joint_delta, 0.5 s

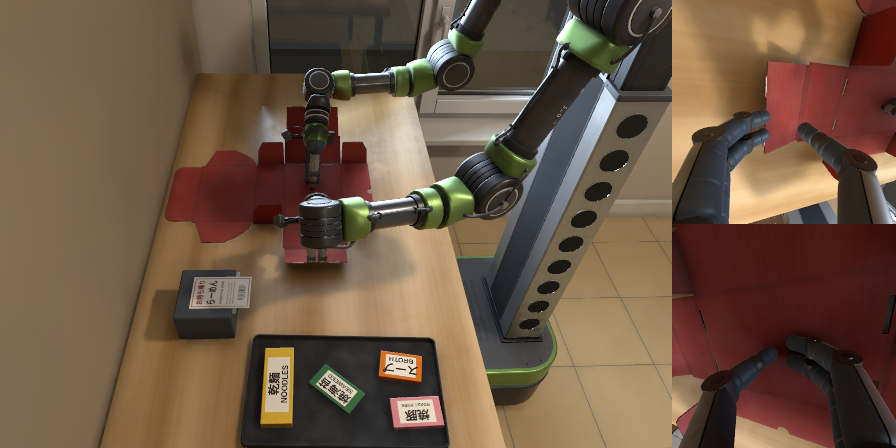R joints -8 12 78 59 -80 91, 550 -18 20, 8 34 -94, 0 -94 -34, 9, tips 0 -16 146, 12 11 145, -12 9 144. L joints 19 18 82 57 -111 87, 549 255 81, 1 -28 -96, 0 -96 28, 30, tips 0 24 145, 12 -24 147, -12 -23 147. Torso joints 659. Base. Camera 575 1018 928, -6 -69 -72, -100 5 3

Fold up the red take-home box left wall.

R500501486500506490524t500500500i500519506m500527508 L505513418466528435501t500500500i500500500m500500500 T499 B500500500
